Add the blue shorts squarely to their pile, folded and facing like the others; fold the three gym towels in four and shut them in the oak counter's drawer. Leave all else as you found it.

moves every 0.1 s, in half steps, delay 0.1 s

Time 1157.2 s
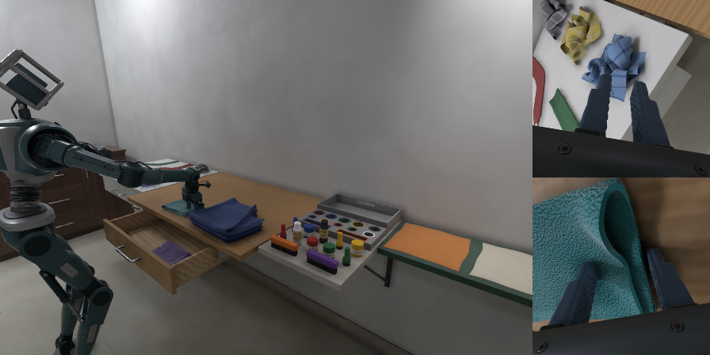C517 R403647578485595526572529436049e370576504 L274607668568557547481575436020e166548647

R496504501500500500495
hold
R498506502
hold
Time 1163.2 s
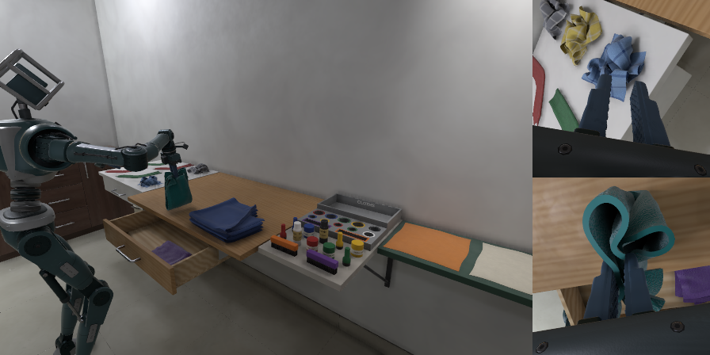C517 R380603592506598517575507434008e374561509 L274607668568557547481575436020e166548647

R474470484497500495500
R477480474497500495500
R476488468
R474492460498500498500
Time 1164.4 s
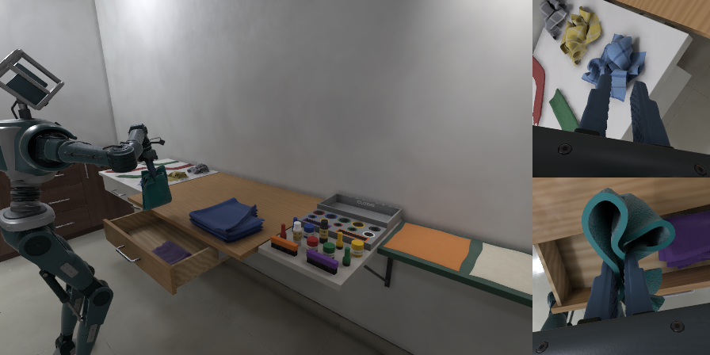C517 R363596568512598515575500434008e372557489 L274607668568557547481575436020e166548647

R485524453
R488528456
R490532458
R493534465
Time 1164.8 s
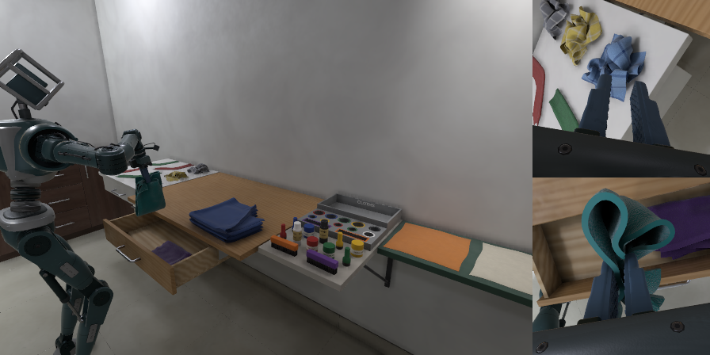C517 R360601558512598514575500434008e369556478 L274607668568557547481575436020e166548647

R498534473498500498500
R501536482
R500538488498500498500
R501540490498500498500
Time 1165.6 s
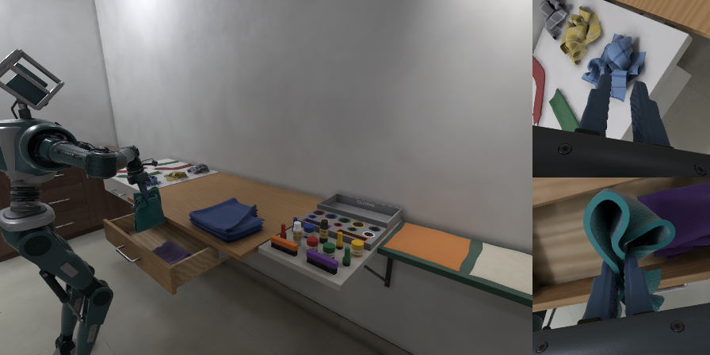C517 R359619551514598513575498434008e365557470 L274607668568557547481575436020e166548647

R501548496
R502530498498500498500
R502510500
R500500500500500498500
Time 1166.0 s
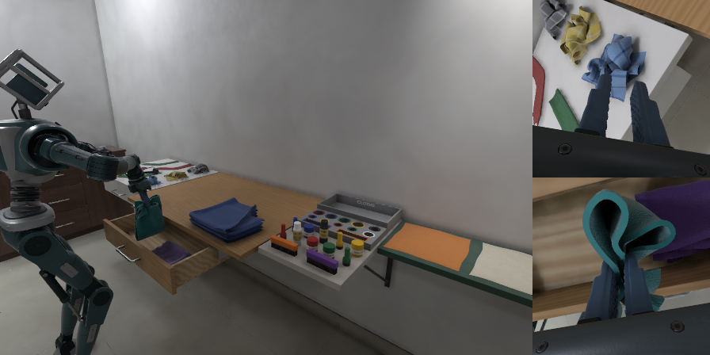C517 R359627550515598512575496434008e365560471 L274607668568557547481575436020e166548647

hold
hold
R500500500
hold
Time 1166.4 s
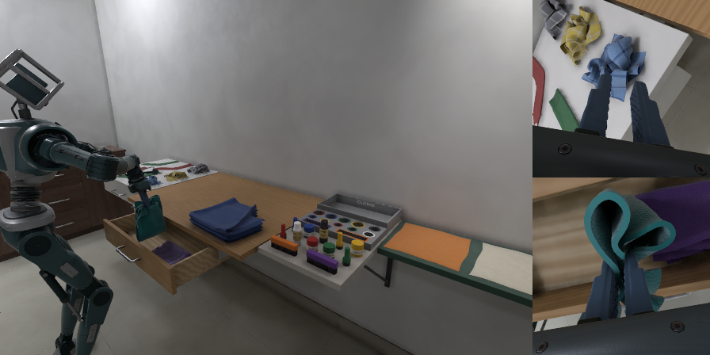C517 R359627550515598512575496434008e365560471 L274607668568557547481575436020e166548647

hold
hold
hold
hold
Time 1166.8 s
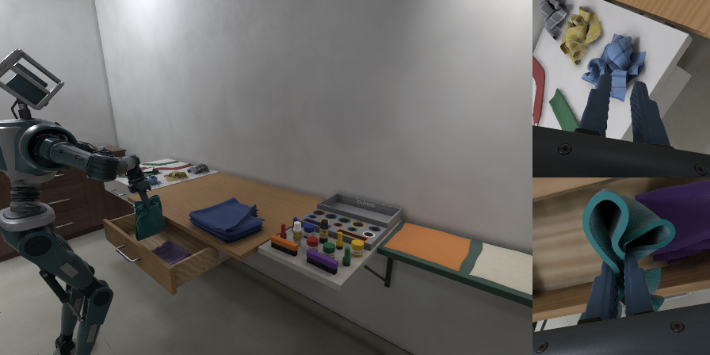C517 R359627550515598512575496434008e365560471 L274607668568557547481575436020e166548647

hold
hold
R502512500498500498500
R504524501497500495500e506504511
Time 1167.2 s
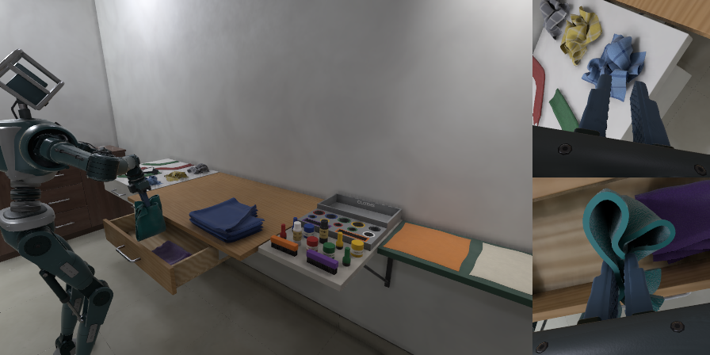C517 R359627550515598512575496434008e365560471 L274607668568557547481575436020e166548647

R502530500497500495500
R502528500497500495500
R498528502495500495500
R495526505495500495500
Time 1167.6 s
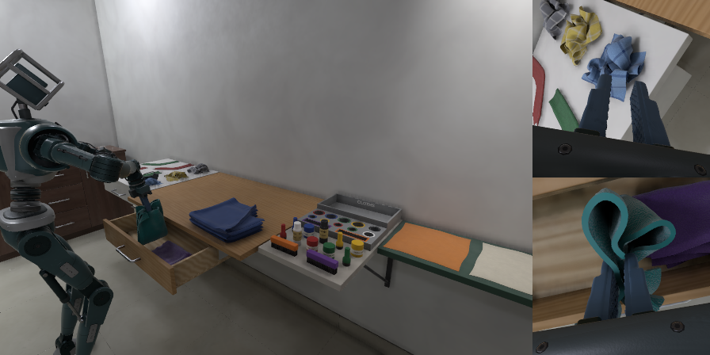C517 R360633550518598510575493434008e366561474 L274607668568557547481575436020e166548647

R488526510495500495500
R484526514497500495500
R479526517497500493500
R479528517495500493500
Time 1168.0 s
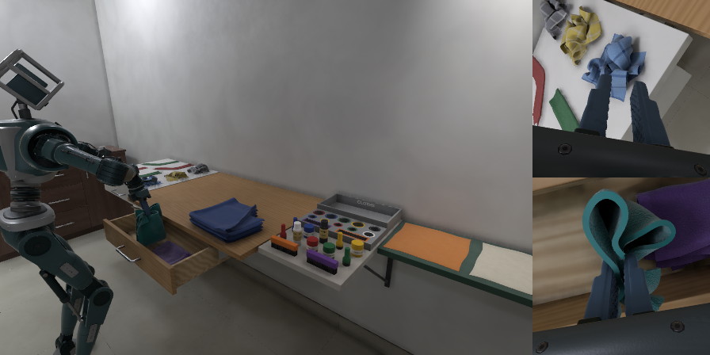C517 R357639553521598507575488434008e367566479 L274607668568557547481575436020e166548647

R479530519495500495500
R477530521495500495500
R475534521495500493500
R472536522495500493500
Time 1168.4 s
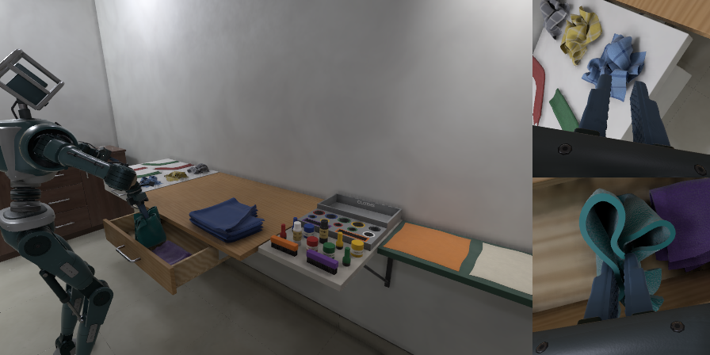C517 R352646557525597503574483435008e368573488 L274607668568557547481575436020e166548647

R472536524495500493500
R472534524495500495500
R472534522495500495500
R472534522495500495500
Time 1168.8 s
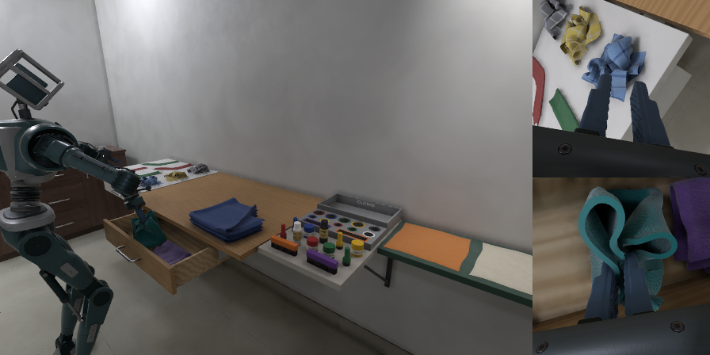C517 R346653562528596500573478436008e367582498 L274607668568557547481575436020e166548647

R474532523497500495500e492524543
R477528521e491520535
R479526521
R477528519
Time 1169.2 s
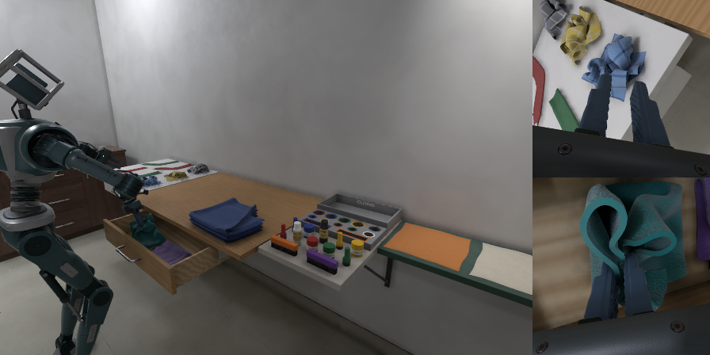C517 R341660567531595498573475436008e365588507 L274607668568557547481575436020e166548647

R477528519
R479526519
R479522517
R481520517
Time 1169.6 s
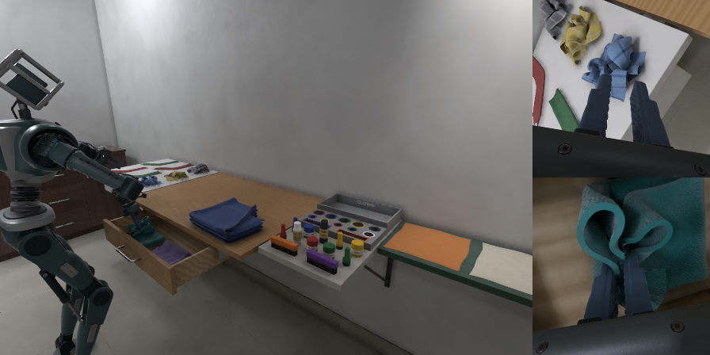C517 R336666571531595498573476436008e362593513 L274607668568557547481575436020e166548647

R482518515
R482516515500500500500
R484514514502500500500
R486514514
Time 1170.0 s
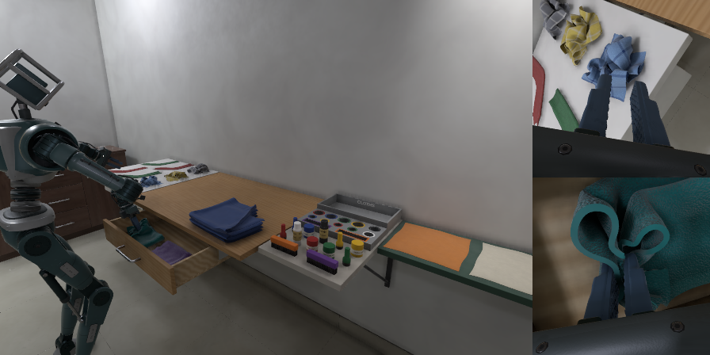C517 R332670575530595499573476436008e359596517 L274607668568557547481575436020e166548647

R484512512
R486508510500500502500
R493504507
hold
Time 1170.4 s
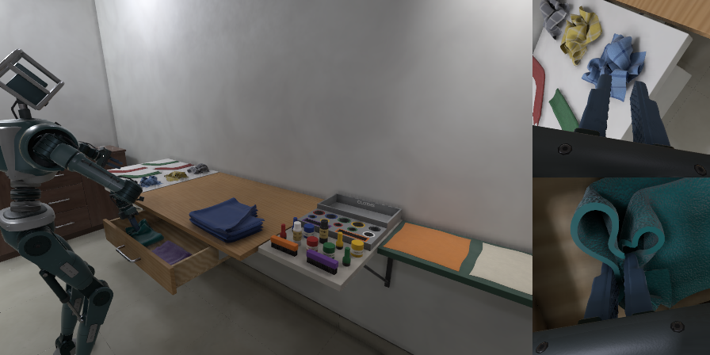C517 R329672577529596500573477436008e356599520 L274607668568557547481575436020e166548647

hold
hold
R498500502503500505510
R495500503508502511512
R493500503510502514500
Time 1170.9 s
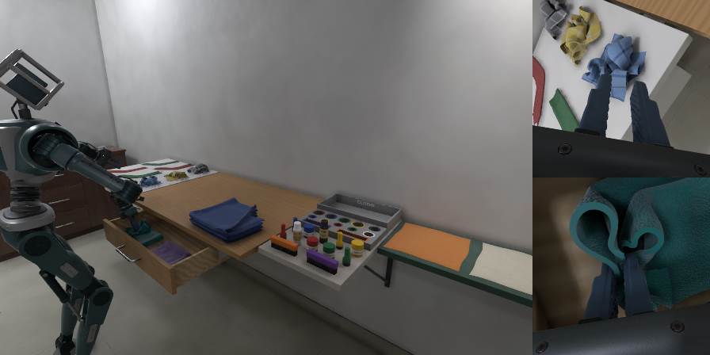C517 R329672578528596501573479435014e357598520 L274607668568557547481575436020e166548647

R493498505508500513509
R493498505506500511500
R493500507507500509508
R493500507505500507500
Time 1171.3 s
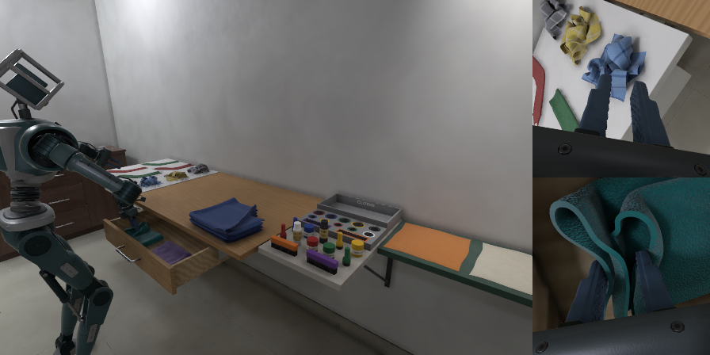C517 R328672578518598506574490434029e358598515 L274607668568557547481575436020e166548647

R493500507505500507508
R493500505505500509500
R495500503505500509500
hold
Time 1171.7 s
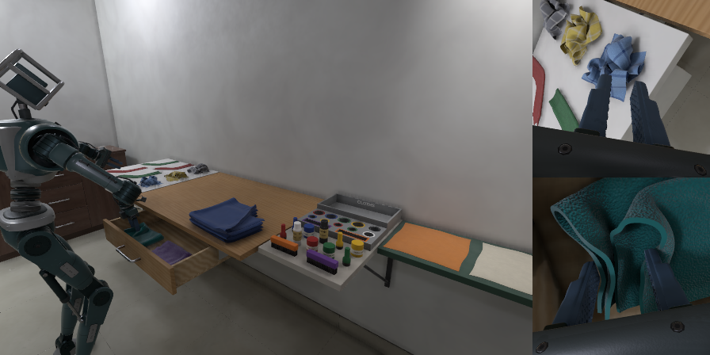C517 R326672580513599510575497434045e358597514 L274607668568557547481575436020e166548647

hold
hold
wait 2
R495494503505500505500
R493486507509500509500
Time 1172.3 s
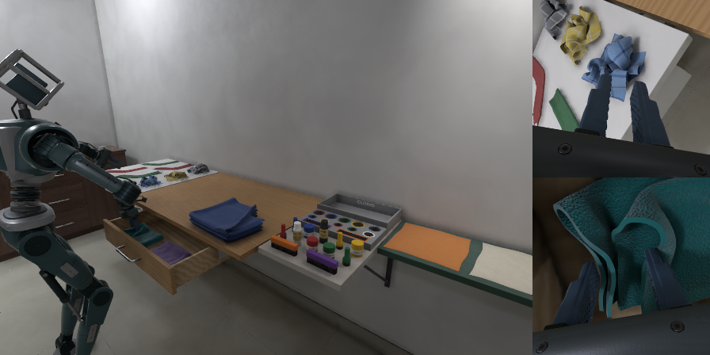C517 R326672580511599512575500434045e358597513 L274607668568557547481575436020e166548647

R493482507508500511500
R493478505509500509500
R495474503507500507500
R498470502505500507500e513482492
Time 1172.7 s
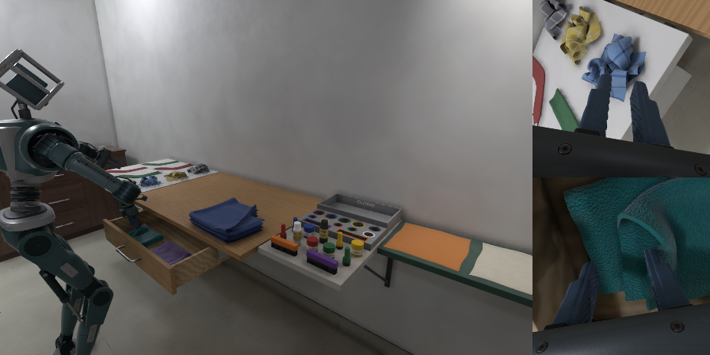C517 R324668581504598518574509434045e360596510 L274607668568557547481575436020e166548647

R502466500
R502466498502500502493
R509466495502500502500
R516470490502500502488
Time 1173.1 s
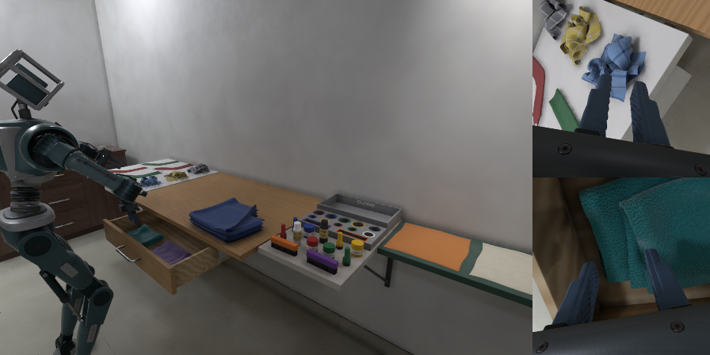C517 R324661581501598521574513434042e362592508 L274607668568557547481575436020e166549647

R528472486
R533474485
R522484489
R509496495
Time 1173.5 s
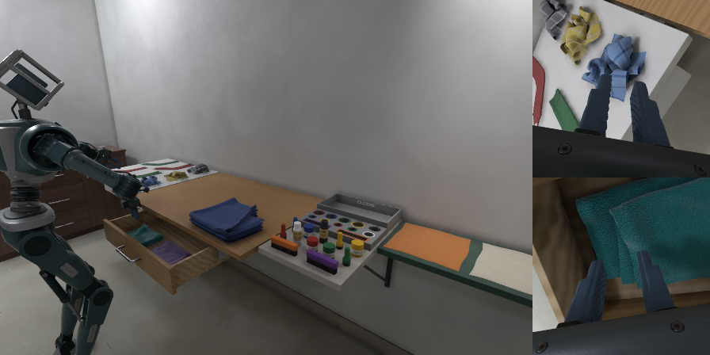C517 R330655579500598521574515434030e365587502 L274607668568557547481575436020e166549647

R502500500
hold
R500502500500500500492
R499518496498500500500
R497534493498498500485
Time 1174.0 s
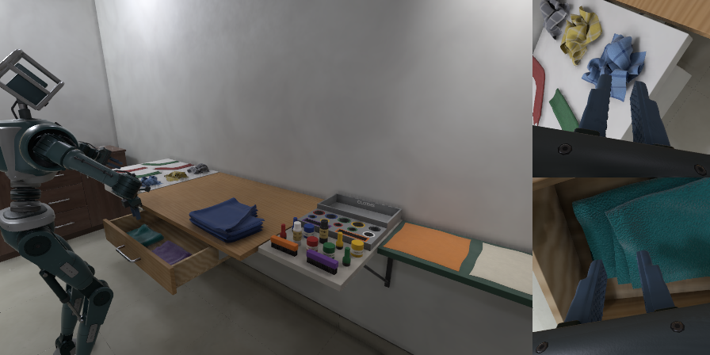C517 R331654578500598521574515434030e365586502 L274607668568557547481575436020e166549647

R495542491498498500500
R493542491498500502494
R495540491498500502500
R495542491498500502493
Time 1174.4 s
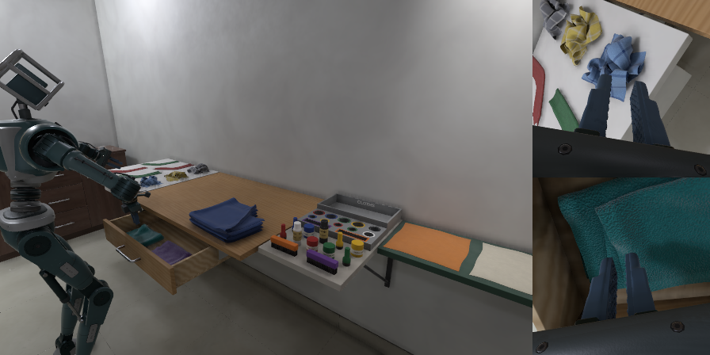C517 R330663576499598520574514434007e364590502 L274607668568557547481575436020e166549647

R495542491
R495538491498500500500e493510503
R497522493e497502506
R500508498
